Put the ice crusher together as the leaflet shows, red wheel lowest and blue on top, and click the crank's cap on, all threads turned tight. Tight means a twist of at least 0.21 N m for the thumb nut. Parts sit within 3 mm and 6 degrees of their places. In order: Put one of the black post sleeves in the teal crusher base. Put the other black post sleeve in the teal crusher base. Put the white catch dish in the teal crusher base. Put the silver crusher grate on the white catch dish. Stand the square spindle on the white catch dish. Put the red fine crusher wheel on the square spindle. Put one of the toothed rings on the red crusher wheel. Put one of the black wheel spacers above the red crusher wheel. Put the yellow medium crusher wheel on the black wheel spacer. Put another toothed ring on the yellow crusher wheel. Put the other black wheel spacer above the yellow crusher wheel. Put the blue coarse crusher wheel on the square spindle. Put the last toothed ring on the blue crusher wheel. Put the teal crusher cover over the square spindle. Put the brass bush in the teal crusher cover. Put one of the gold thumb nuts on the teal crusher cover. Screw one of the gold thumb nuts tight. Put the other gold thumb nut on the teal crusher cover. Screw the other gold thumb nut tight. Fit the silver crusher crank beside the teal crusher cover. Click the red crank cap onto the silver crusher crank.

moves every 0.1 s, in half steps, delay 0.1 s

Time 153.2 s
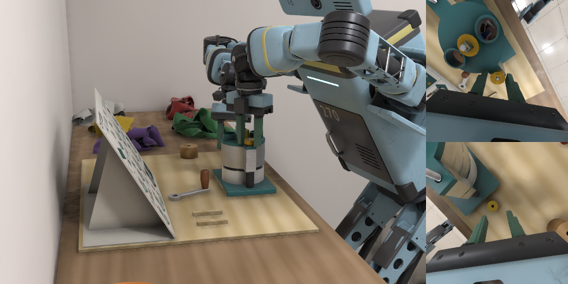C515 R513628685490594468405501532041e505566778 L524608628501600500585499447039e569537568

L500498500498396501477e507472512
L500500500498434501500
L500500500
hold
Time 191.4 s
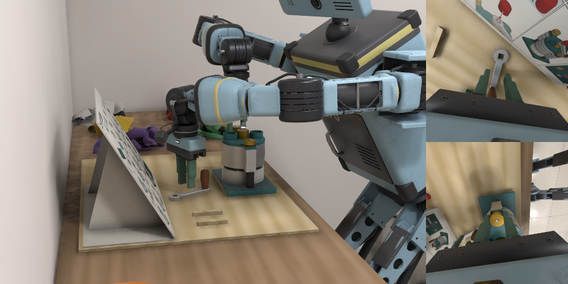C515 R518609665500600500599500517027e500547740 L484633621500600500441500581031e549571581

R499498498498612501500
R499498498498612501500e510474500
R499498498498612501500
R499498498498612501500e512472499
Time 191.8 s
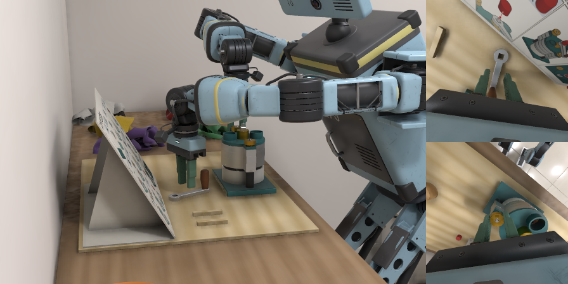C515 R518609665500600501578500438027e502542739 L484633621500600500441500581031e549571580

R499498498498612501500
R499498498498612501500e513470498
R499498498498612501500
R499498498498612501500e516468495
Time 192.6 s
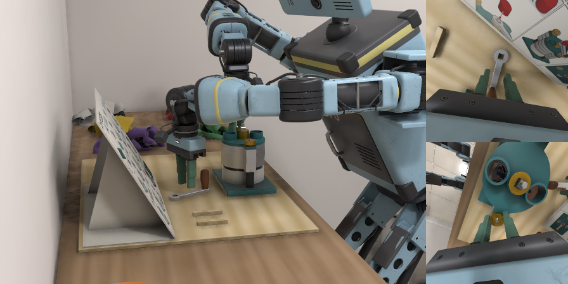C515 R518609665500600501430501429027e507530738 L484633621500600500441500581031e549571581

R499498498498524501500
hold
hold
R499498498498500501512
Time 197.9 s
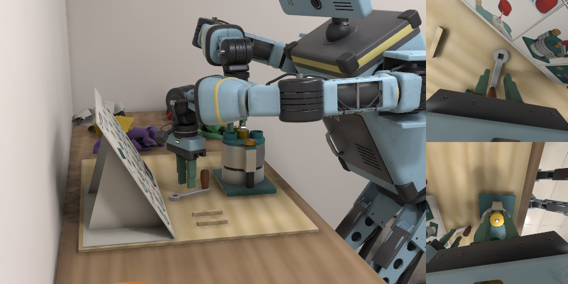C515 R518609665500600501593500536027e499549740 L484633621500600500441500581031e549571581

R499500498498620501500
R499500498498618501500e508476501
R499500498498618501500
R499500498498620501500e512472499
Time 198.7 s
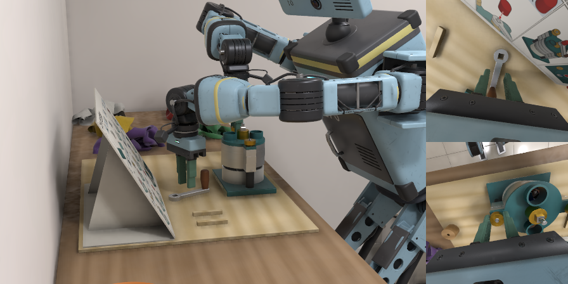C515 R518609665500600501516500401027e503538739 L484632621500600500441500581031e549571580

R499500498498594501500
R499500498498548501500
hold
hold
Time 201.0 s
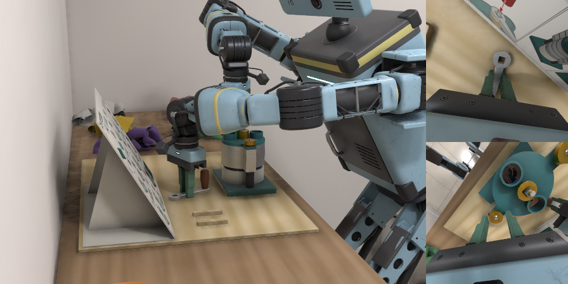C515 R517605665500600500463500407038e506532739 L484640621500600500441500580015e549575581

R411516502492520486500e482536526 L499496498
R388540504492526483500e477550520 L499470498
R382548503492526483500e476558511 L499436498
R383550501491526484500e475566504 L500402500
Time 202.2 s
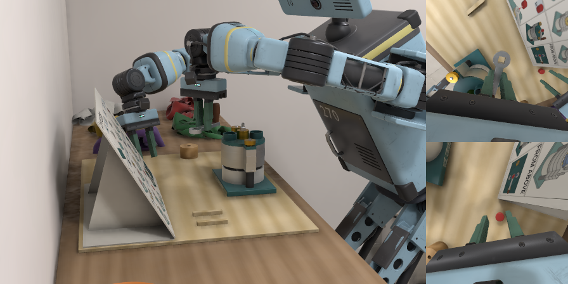C515 R456630665524594475425502434038e496565734 L497598634499600500412499548015e552550581

R499512498 L585472579502422499500e508460514
L579474575502424499500e507458520
L570480567502432499500e505460524
L546498545502454499500e502478516
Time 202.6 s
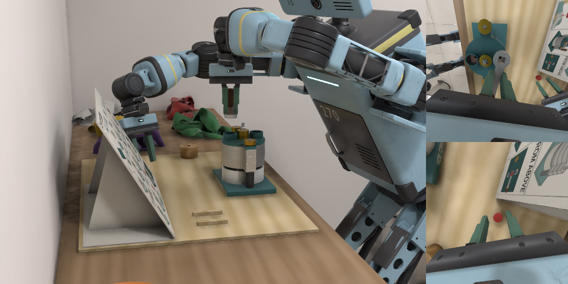C515 R455632665523594475425501434038e496567733 L515592651499600501400499493015e554541584

L520520520e496500508
R499502498 L505524504e496510498
L500514500502500499500e497506500
hold
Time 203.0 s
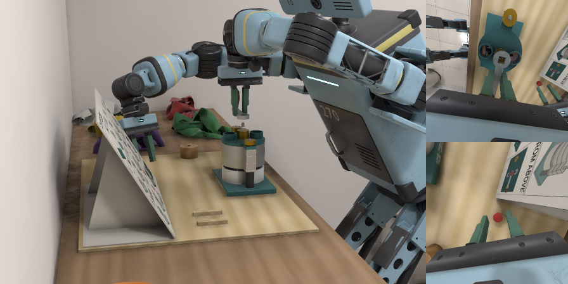C515 R455632665523594475425501434038e496567733 L519595655500600501402500480015e554539586

L501502502
hold
hold
L498508501
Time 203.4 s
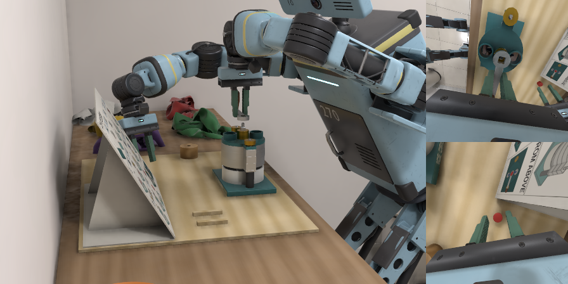C515 R455632665523594475425501434038e496567733 L519595655500600501402500480015e554539586

L500516503501500502500
L500518503
L500516500
L501516502
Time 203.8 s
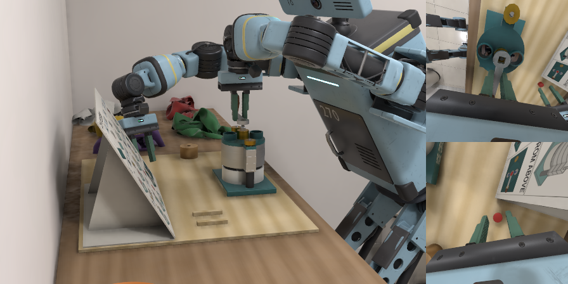C515 R455632665523594475425501434038e496567733 L519598655499600502402500480015e554540586

L501514502500502500500
L500514500500504500500
L502514499500504500500
L502510499
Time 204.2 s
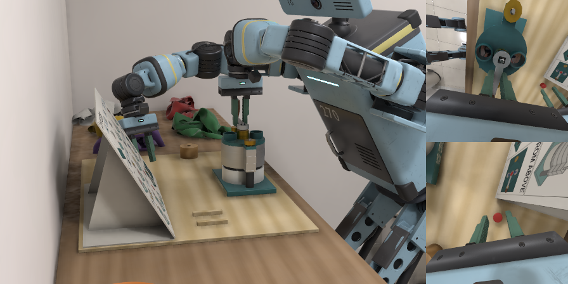C515 R455632665523594475425501434038e496567733 L519602655499600502402500481015e553542586

hold
hold
R501518502 L500500500500500500510
R501534502
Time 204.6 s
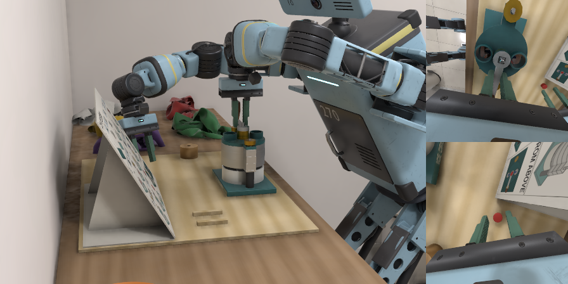C515 R455633665523594475425501434038e496567733 L519603655499600501402500482015e553543586

R501536502
R500526500
R502518499 L500500500
R502512499
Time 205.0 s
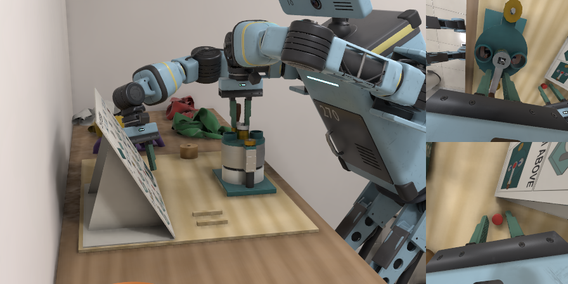C515 R455639665523594475425501434038e496571733 L519603655499600501402500482025e553543586

hold
hold
R498500501500500500462
hold
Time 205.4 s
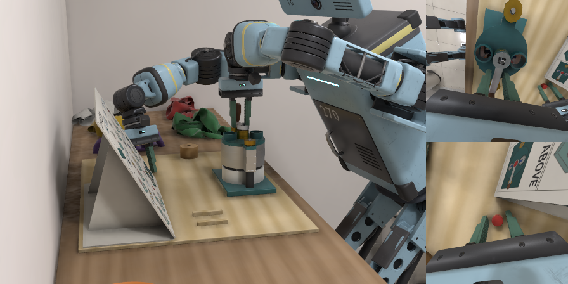C515 R456640665523594475425501434038e496572732 L519603655499600501402500482025e553543586

hold
hold
hold
hold
R515476496500494500500 L500476497
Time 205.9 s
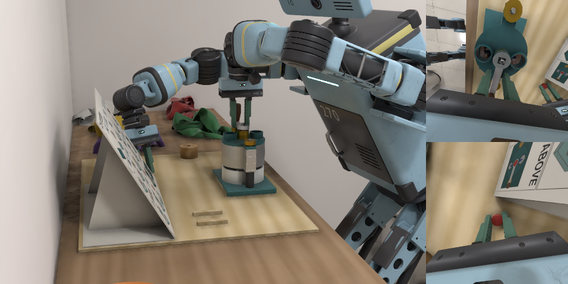C515 R455641665523594475425501434022e496572732 L519603655499600501402500482025e553543586

R534452489500486500500e500460510 L503454488
R564436482500472500500 L512454456e531478464
R591434474502460499500 L522472423e544488439
R603430470502456499500 L527488400e557502420
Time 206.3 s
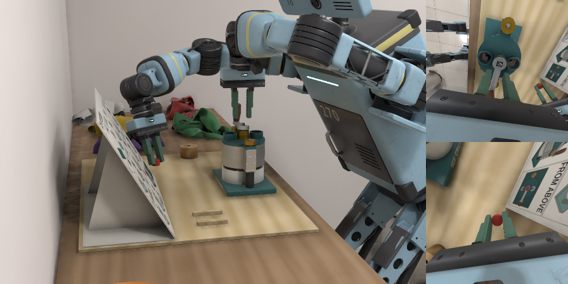C515 R465630663526594479436501423022e496565735 L521595649499600501402499482025e556539582

R606430471500454497500 L530498390e565512414
R604430472499454498500 L532500386499500498500e572516416
R604430472499454498500 L530500387e575520423
R604432472502454499500 L531500389e580522430
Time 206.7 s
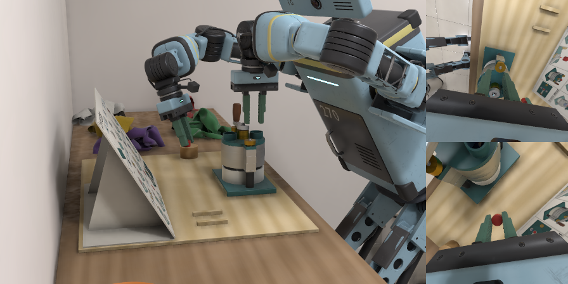C515 R488615656532594489465500406022e498555735 L528594625499600502402500482025e570541564

R604430472502454499500 L531500389e582526436
R602428473499454498500 L527500400e574524449
R601432474499456498500 L523502415e564516465
R590442477500460500500 L516500438497500500500e545514476
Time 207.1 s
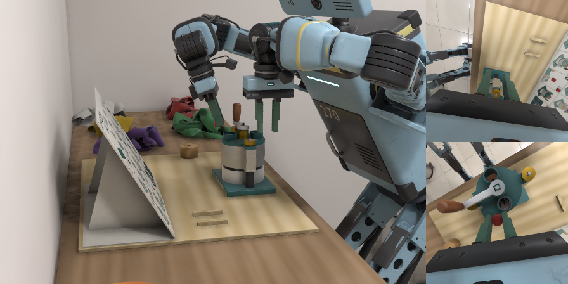C515 R510600650534594500499500400022e501546728 L534594602499600502402500482025e588547550

R576456481500466500500 L512498459e529510486
R543488488502480499500 L506500478
R515518496 L501500492
R500520500 L499500498
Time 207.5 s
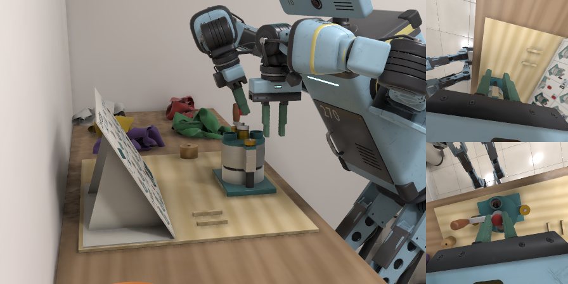C515 R523593647533594508519501402022e505541720 L536594594499600501402499482025e595549546

R498510501
hold
R500502500
hold
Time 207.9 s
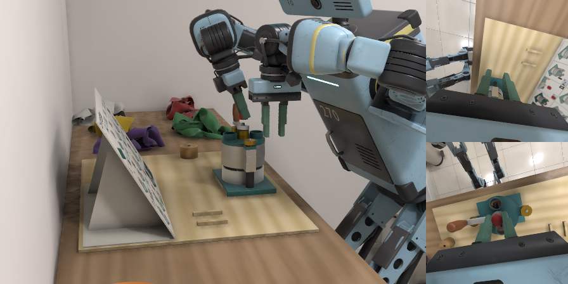C515 R523595647534594507519501402022e504542720 L536594594499600501402500482025e595549546

hold
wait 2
R500508500
R498516501499498498500
R498518501
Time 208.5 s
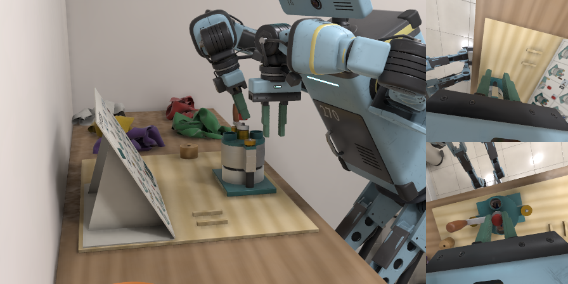C515 R523596647534594507519501402022e504543720 L536594594499600501402500482025e595549546

R497512500
R500506500
hold
hold
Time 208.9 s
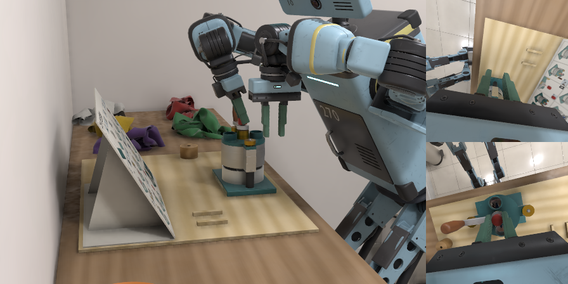C515 R523599647534594507520500402022e503544720 L536594594499600501402500482025e595549546

hold
R499506498
R500510500
R500512500
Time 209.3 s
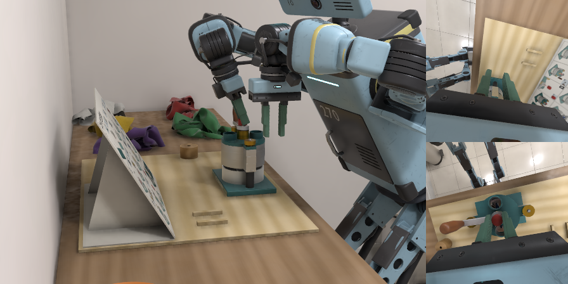C515 R523600647534594507520500402022e503545720 L536594594499600501402500482025e595549546

R500512500
R500516500
R500518500
R500518500
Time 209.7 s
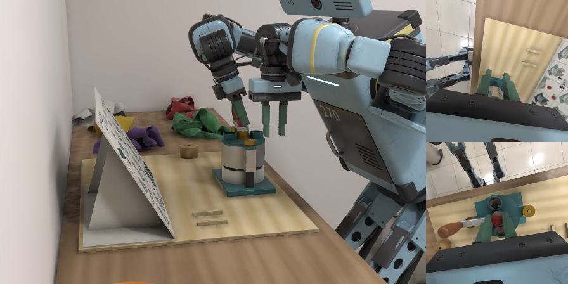C515 R523600647534594507520500402022e503545720 L536594594499600500402499482025e595549546

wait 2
R499510498
R500504497
R500498497
R500496497
R500492497
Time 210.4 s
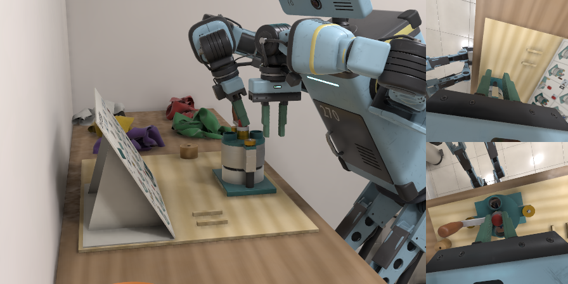C515 R523600647534594508520501402022e503545720 L536594594500600501402500482025e595549546

R500490497
hold
R499494498
hold
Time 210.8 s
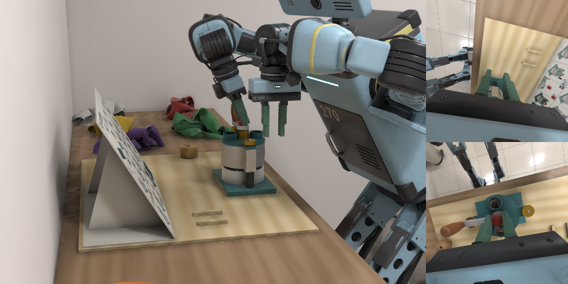C515 R523599647534594508520501402022e503545720 L536594594499600501402500482025e595549546

hold
R502500499
R502506499
R499506498
hold
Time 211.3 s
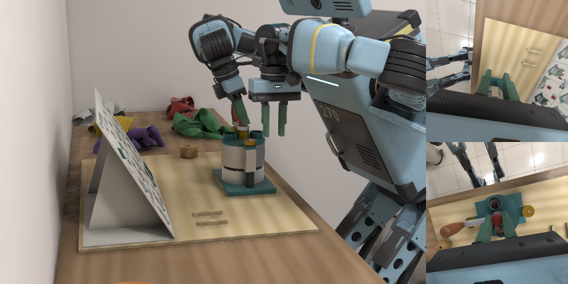C515 R523600647534594508520501402022e503545720 L536594594499600500402500482025e595549546

hold
hold
hold
R500502497498500501510
hold
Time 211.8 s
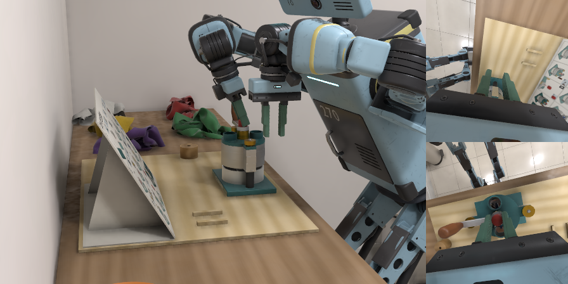C515 R523600647534594507520500402025e503545720 L536594594499600501402500482025e595549546

R500500500
hold
hold
hold
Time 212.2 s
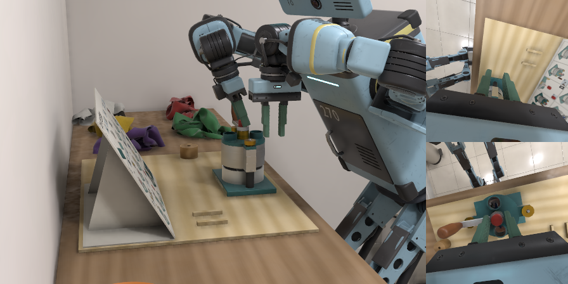C515 R523600646534594507520500402032e503545720 L536594594499600501402500482025e595549546

R503472508
R510448520501500502500e508466521
R525458556499500508500e505458556
R535486594498500517500e501462594
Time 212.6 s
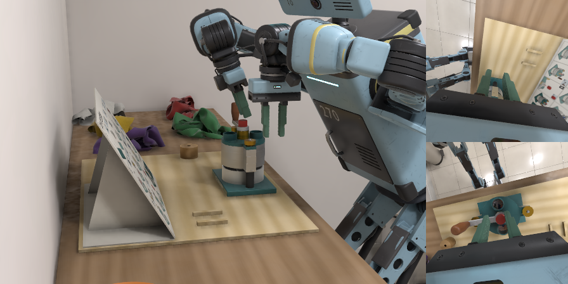C515 R524593650532594507520500402032e504542722 L536594594500600501402500482025e595549546

R525502624496500521500e503472623
R509508636496500521500e509482636
R488510627496500521500
R469508608498500521500
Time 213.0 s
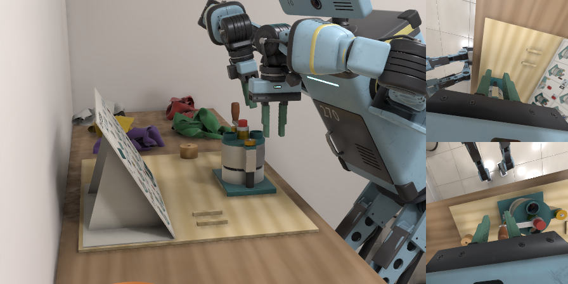C515 R528593676518598503520500402032e505536747 L536594594499600501402500482025e595549546

R457508595499500518500
R453506583498500517500
R459506566498500514500
R469504546500500510500e509530546
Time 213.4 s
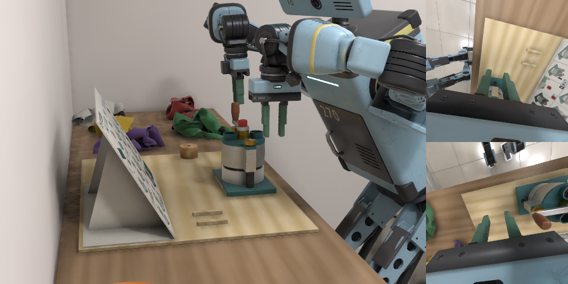C515 R519595696504600500520500402032e509539770 L536594594499600501402500482025e595549546

R481502524e501524522
R492502509501500502500
hold
R500500500
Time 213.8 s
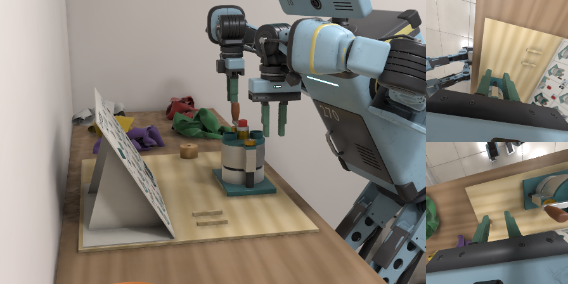C515 R516595700501600501520500402032e510544777 L536594594499600501402500482025e595549546

hold
hold
hold
hold
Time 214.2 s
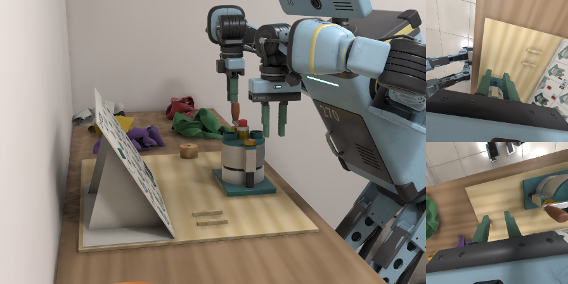C515 R516595700501600501520501402032e510544777 L536594594499600501402500482025e595549546

hold
hold
hold
hold
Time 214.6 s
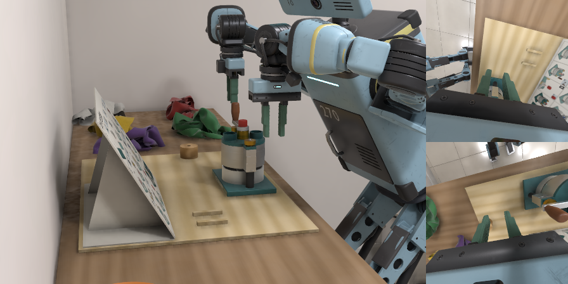C515 R516595700501600501520501402032e510543777 L536594594499600501402500482025e595549546

done
